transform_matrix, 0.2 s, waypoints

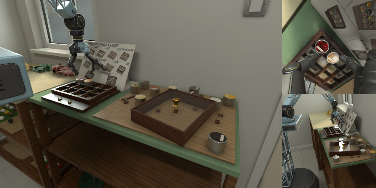R 593 440 115, 3 -2 -100, 82 -56 4, 65, tips 0 -45 176, 30 121 160, 0 43 178, -30 124 157. Base. Camera 94 -457 381, 69 60 -40, 66 -76 0
matrix: 0.564 0.825 0.032 0.593 0.826 -0.564 -0.022 0.440 0.000 0.039 -0.999 0.115; gripper: 0.065; thumb: 0.000 -0.045 0.176; index: 0.030 0.121 0.160; middle: 0.000 0.043 0.178; ring: -0.030 0.124 0.157
base: 0.000 0.000 0.000

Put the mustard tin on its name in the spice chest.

matrix: 0.611 0.791 0.024 0.612 0.792 -0.610 -0.031 0.380 -0.010 0.038 -0.999 0.126; gripper: 0.066; thumb: 0.000 -0.046 0.176; index: 0.030 0.126 0.157; middle: 0.000 0.043 0.177
